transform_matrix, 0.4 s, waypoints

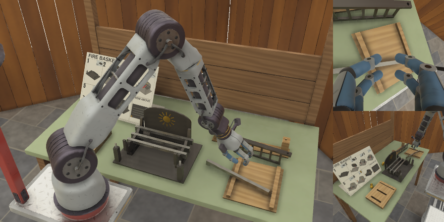R 632 -430 133, 25 -45 -86, -34 -87 36, 24, tips 19 -20 147, 18 20 147, -18 20 147, -18 -20 147. Base. Camera -338 -549 1057, 74 32 -59, 38 -93 -4
matrix: 0.909 -0.335 0.246 0.632 -0.200 -0.871 -0.450 -0.430 0.365 0.360 -0.859 0.133; gripper: 0.024; thumb: 0.019 -0.020 0.147; index: 0.018 0.020 0.147; middle: -0.018 0.020 0.147; ring: -0.018 -0.020 0.147
base: 0.000 0.000 0.000

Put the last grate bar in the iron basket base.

matrix: 0.947 0.106 0.304 0.628 0.185 -0.951 -0.247 -0.440 0.263 0.290 -0.920 0.124
